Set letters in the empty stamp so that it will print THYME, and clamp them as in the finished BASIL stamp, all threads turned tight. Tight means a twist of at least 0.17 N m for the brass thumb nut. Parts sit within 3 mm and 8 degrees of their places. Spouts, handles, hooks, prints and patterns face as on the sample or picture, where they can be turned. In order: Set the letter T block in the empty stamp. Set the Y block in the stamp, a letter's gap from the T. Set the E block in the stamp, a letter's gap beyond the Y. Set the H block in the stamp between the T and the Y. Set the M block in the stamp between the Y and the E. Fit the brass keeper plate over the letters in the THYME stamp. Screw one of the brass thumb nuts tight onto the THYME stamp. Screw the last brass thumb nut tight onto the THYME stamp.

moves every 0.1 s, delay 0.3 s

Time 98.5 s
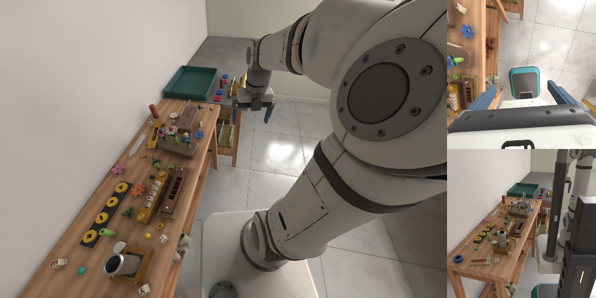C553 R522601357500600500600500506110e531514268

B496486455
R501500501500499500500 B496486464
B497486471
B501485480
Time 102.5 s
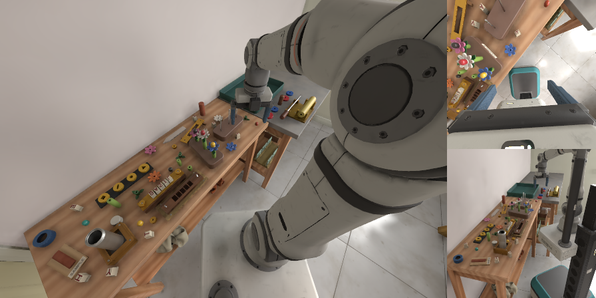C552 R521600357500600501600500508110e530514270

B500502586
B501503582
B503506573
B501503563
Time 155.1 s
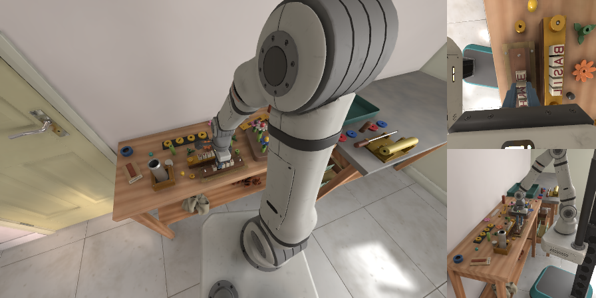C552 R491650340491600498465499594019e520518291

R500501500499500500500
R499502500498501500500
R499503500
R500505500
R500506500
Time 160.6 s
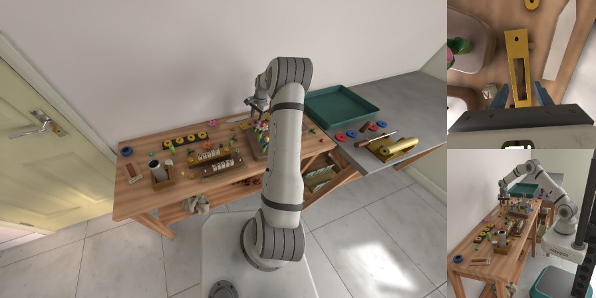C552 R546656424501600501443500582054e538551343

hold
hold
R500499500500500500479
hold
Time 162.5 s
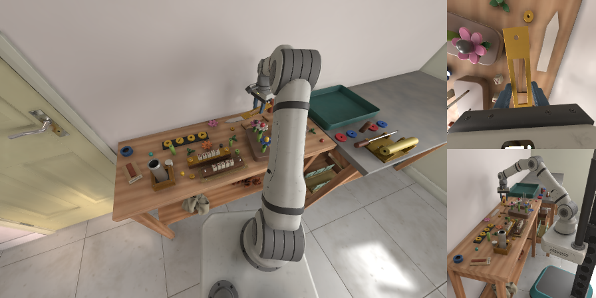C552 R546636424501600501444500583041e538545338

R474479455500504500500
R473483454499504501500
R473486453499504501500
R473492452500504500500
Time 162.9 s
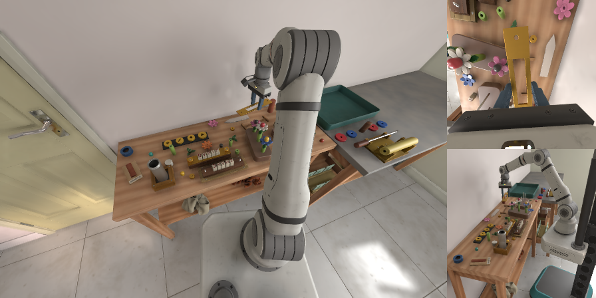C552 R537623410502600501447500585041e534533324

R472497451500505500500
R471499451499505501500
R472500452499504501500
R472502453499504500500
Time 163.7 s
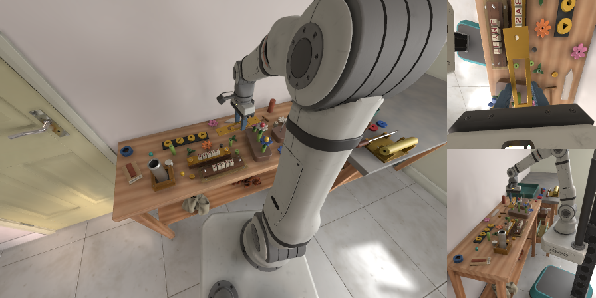C552 R514619369501600501459500591041e528517290

R479536464499503500500
R482534468500503501500
R485532474500502501500
R491528484
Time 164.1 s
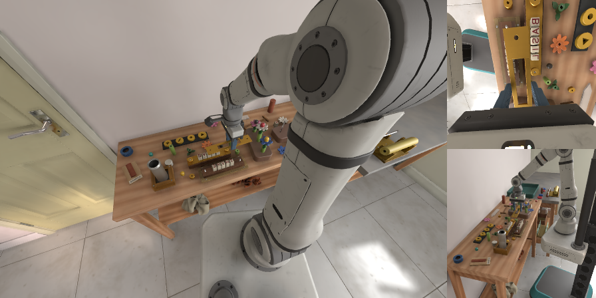C552 R503634350501600501464500593041e526515283

R496522494
R500513499
R500506500
R500501500
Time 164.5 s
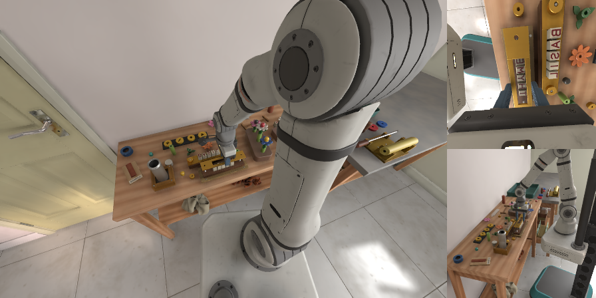C552 R499645343500600501466499594041e523516286

R500500500
hold
hold
hold
R500501500500501499500
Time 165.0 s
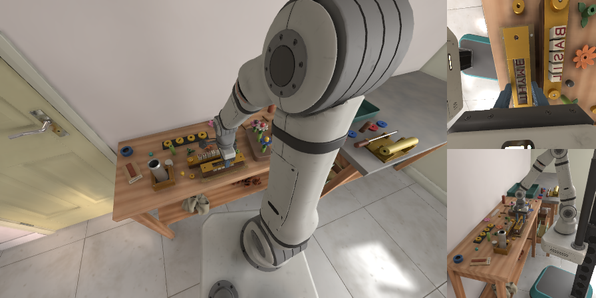C552 R499648343500600501466499594041e521517289

R500504500
R500506501501500499500
R500506500
R500506500
R500507500
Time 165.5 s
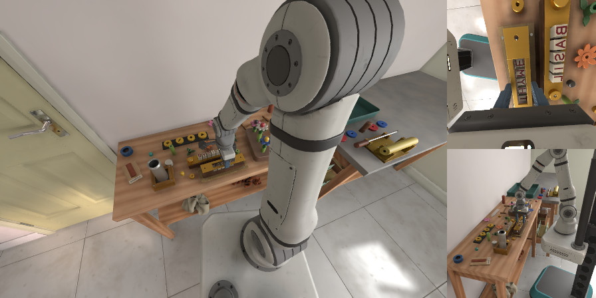C552 R499650343501600501466500594041e521517290

R500508500
R500507500
R500506500
R500506500
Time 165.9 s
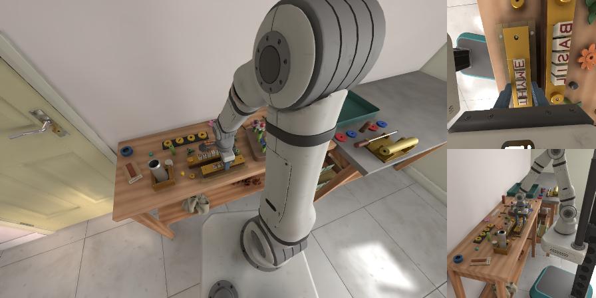C552 R499653343502600502466499594041e520518293

R500504500
hold
hold
R500499500500500500500
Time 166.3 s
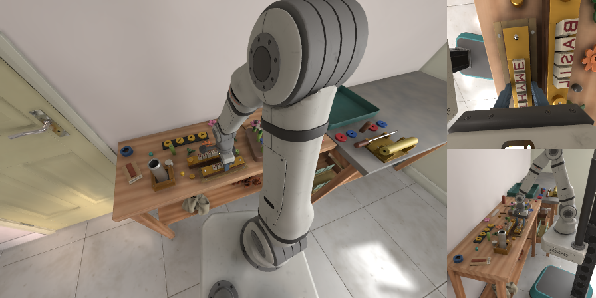C552 R498656343502600501466499594041e518519296

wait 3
R500500500500500500510
R500500500500500500509
hold
hold
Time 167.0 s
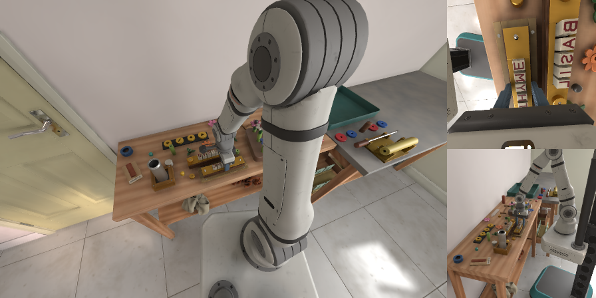C552 R499656343502600501466499594041e518519296

R500497500
R500490500
R499481499500500500486
R494472497500499500500
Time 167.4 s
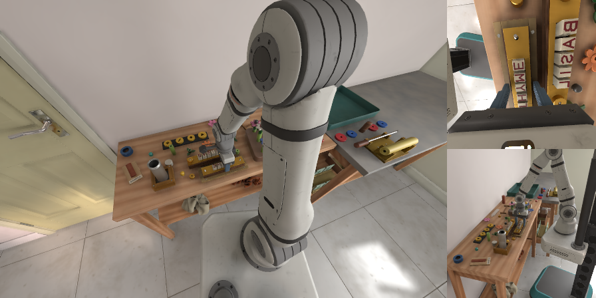C552 R499656343502600501466499594050e518519296

R484471495500497500500
R469483490500495500500
R456496487499493500500
R451501485499491501500
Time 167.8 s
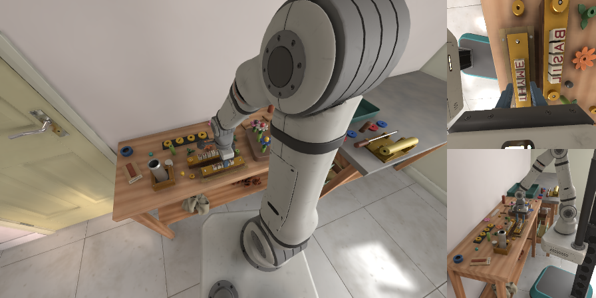C552 R497646342501600502465499594036e521517289

R451501485500491501500
R452500484500491501500
R455503486499492501500
R466510490499494501500
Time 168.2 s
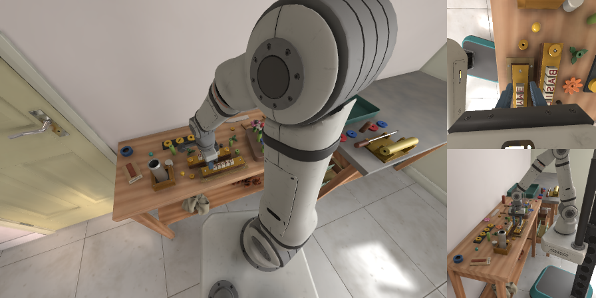C552 R479644337501600501455499589036e517517286

R479516494
R491518497500499501500
R498516499
R501511500
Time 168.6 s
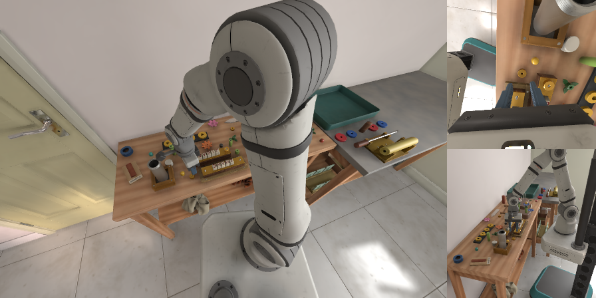C552 R462647332501600501446500584036e508519288

R500505500
R500502500
hold
hold
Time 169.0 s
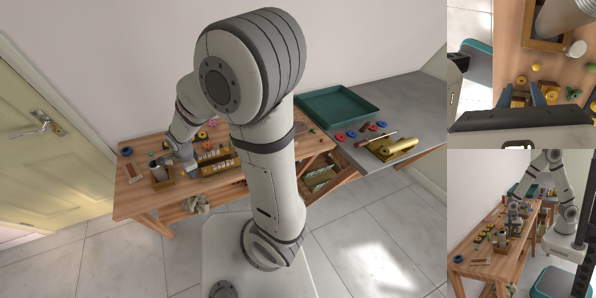C552 R461652331500600501446499584036e503521291

hold
R500500500
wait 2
R500506500
R500512500
R500515500
R500514500
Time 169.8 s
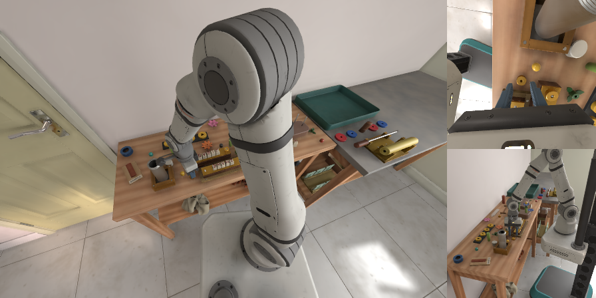C552 R461653331500600501446499584036e503522291

R500513500
R499512500
R500507500
R500502500
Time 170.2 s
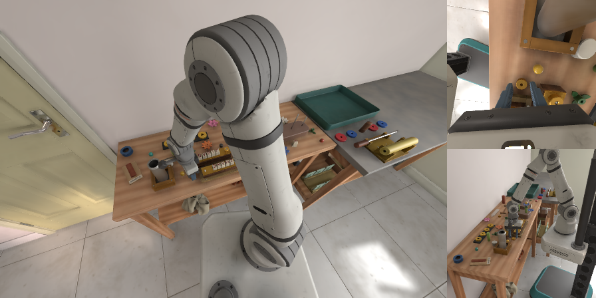C552 R461658331500600501446499584036e500524295

hold
R500500500500500500478
hold
hold
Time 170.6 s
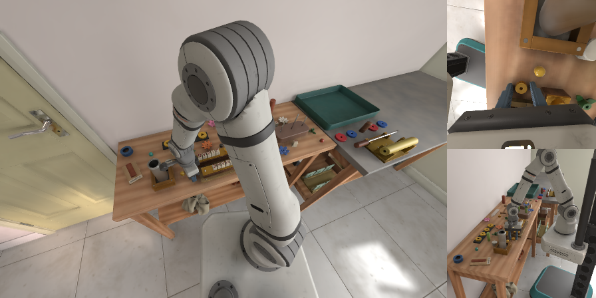C552 R460662331500600501446499584036e498525297

hold
hold
hold
hold
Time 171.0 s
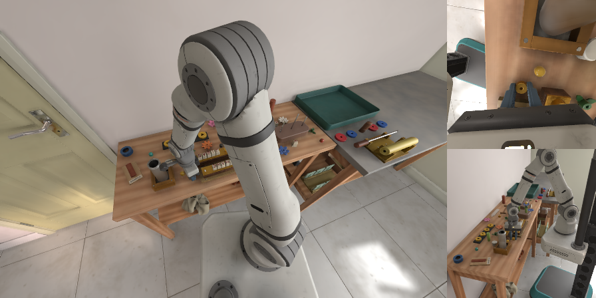C552 R460662331500600501446499584023e498525297

hold
R500489500
R500478500
R501464500500499500500
R504457500500498500500
R515461502500492500500
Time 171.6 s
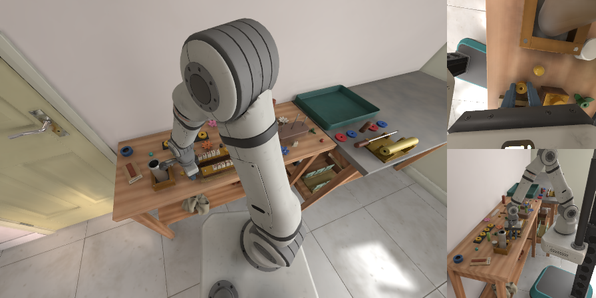C552 R461659331500600501446499584022e499524296

R527471504500486500500
R532483506499484499500
R529492505500485499500
R517504503500490499500
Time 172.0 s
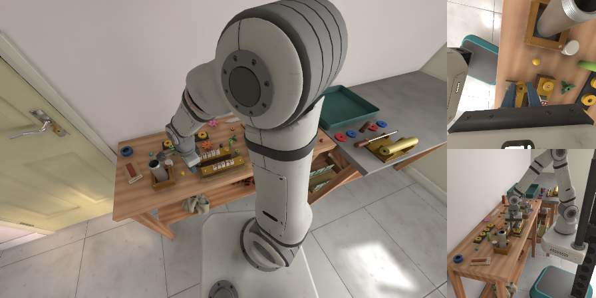C552 R465643332499600501439499579022e510519287

R507514501
R501514501
R500507500
R500502499
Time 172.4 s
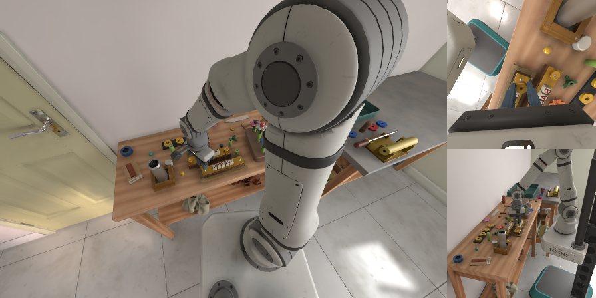C552 R475641334500600501426500567022e517516283

hold
R500501500
hold
hold
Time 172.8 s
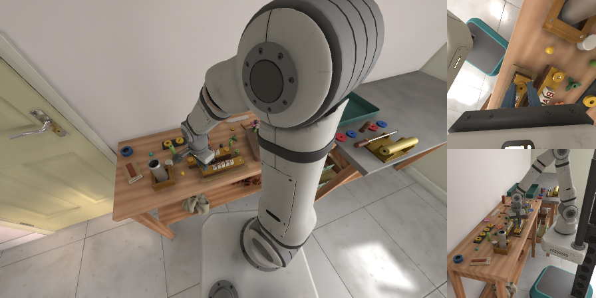C552 R475644334501600501426500567022e515517285

hold
R500500501500478500500
R501500502500456500500
R502500502500447500500
R502500501500446500500
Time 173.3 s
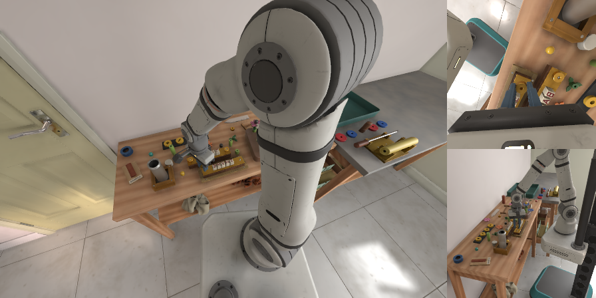C552 R475645334501600501418500557022e515517286

R501501501500446500500
R501502501500450500500
R501506501500469500500
R501510501500489500500
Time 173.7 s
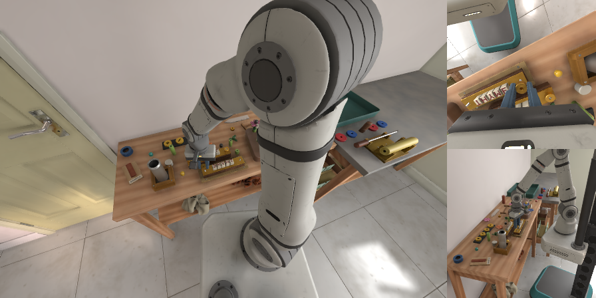C552 R475645334500600501400500492022e515517286

R501512501
R500511501
R500509501
R500508501
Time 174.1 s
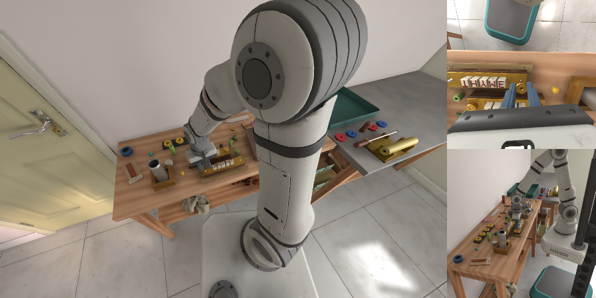C552 R476648335500600501410501455022e513518288

R501508500
R500507500
hold
R500502500
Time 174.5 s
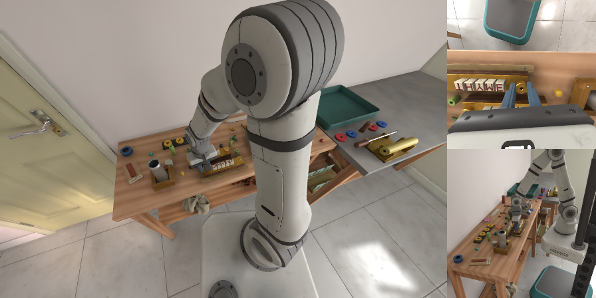C552 R476653335500600501410501456022e510520292

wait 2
R500502500500523500500
R500502500500546500500
R500502500500556500500
R500502500500557500500
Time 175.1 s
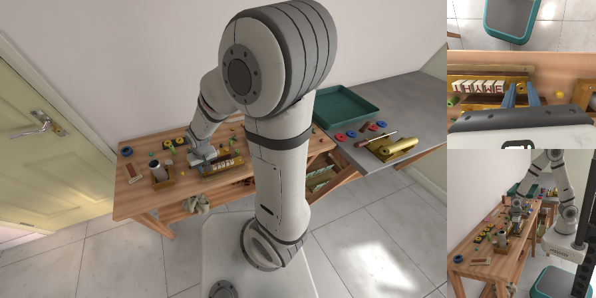C552 R476653335500600501409501459022e510520292

R500502500501557500500
R500502500501557500500
R500502500500557500500
R500502500500557501500
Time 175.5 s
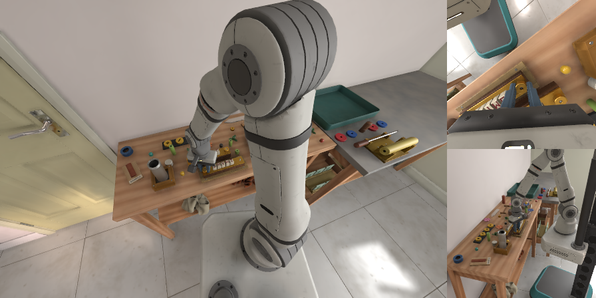C552 R476653335500600501407500538022e510520292

R500502500500557501500
R500502500500557501500
R500502500501557500500
R500502500501557500500
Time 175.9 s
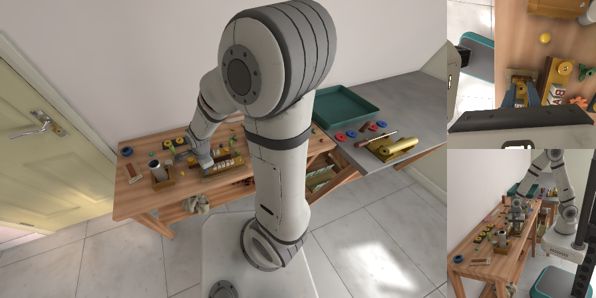C552 R476653335500600501466499594022e510520292

R500502500501557501500
R500502500500557501500
R500502500500557500500
R500502499501557500500
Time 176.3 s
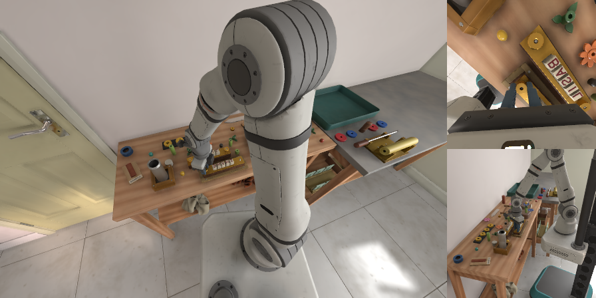C552 R476653335501600501546499589022e510520292

R500502500501557500500
R500502500500557500500
R500502500500558500500
R500502500501558500500
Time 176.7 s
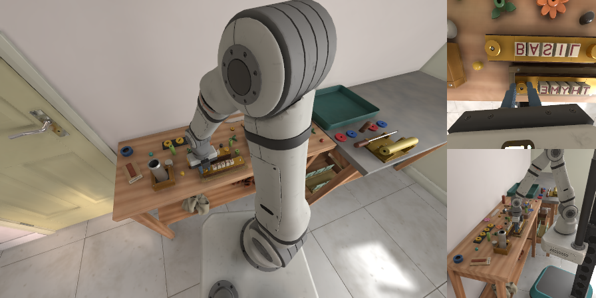C552 R476653335500600501597499525022e510520292

R500502500501557500500
R500502500501557500500
R500502500500557500500
R500502500500557501500
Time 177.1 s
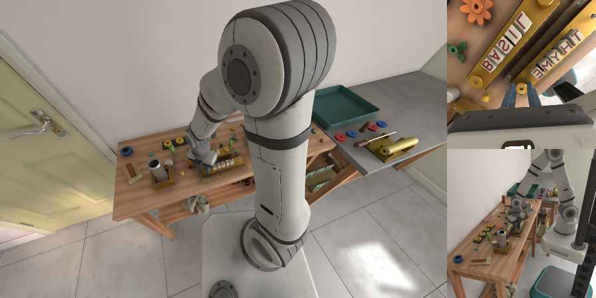C552 R476654335500600501583500444022e510520292

R500502500501557501500
R500502500501557500500
R500502500501557500500
R500502500501553500500
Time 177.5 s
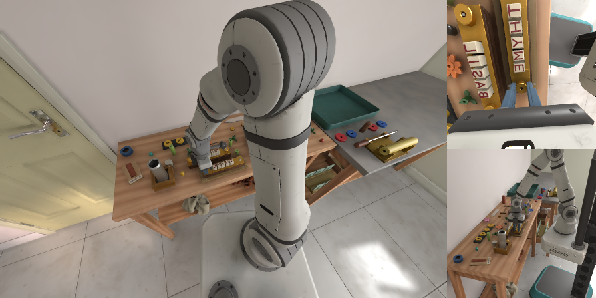C552 R476654335501600501525500403022e510520292

R500502500501534500500
R500502500501513500500
R500502500501503500500
hold
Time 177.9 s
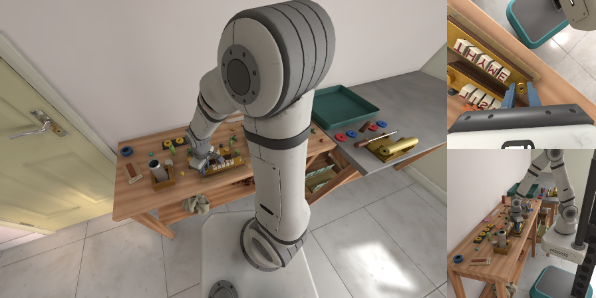C552 R476654335500600500447501415022e510520292

R500500500500500500500
hold
hold
hold
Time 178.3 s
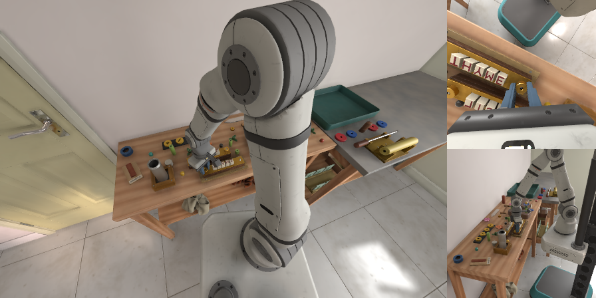C552 R476654335500600500437500422022e510520292

R500501500501477500510
R500502500501454500507
R500502500500444500500
R500501500500443500500
R500500500500444500500
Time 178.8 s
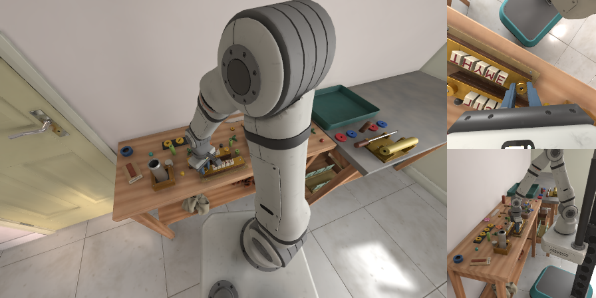C552 R476654335500600500448501415022e510520292

R500499500500444500500
R500500500500444500500
R500500500500443500500
R500500500500443499500
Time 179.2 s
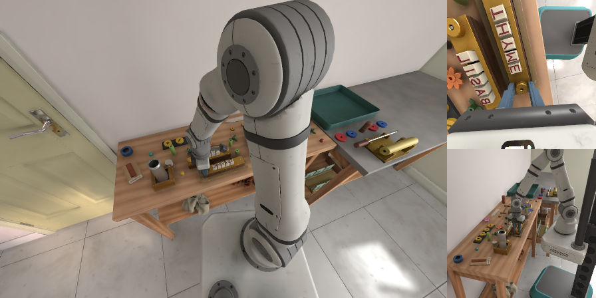C552 R476654335500600501528501404029e510520293

R500500500500444499500
R500500500500444500500
R501499500500444500500
R500499500500444499500
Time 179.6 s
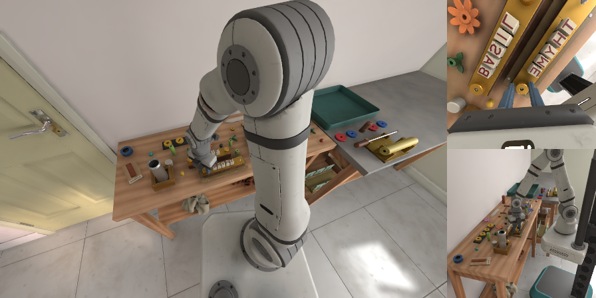C552 R476654335501600501594500466029e510520292

R500500500500443499500
R500500500499443500500
R500500500499444500500
R500500500500444499500
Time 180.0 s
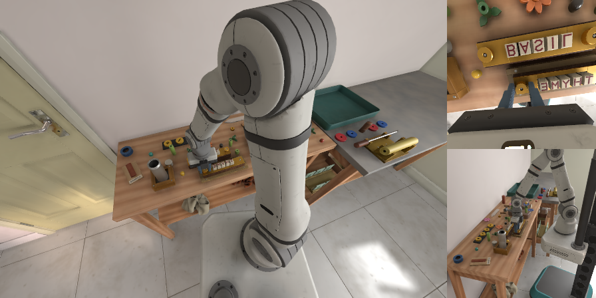C552 R476654335500600501588499547029e510520292

R500500500500444499500
R500499500500444500500
R500499500500444500500
R500500499500443500500
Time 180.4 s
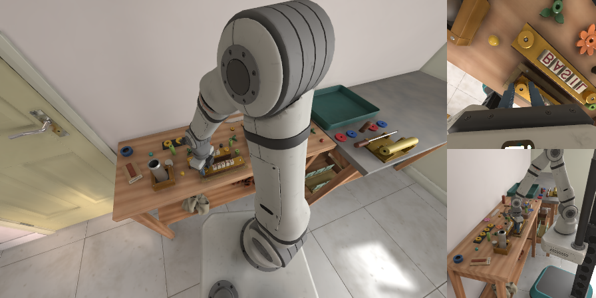C552 R476654335500600501535499594029e510520292

R500500500500443500500
R501500500500444499500
R500500500500444499500
R500500500500443500500
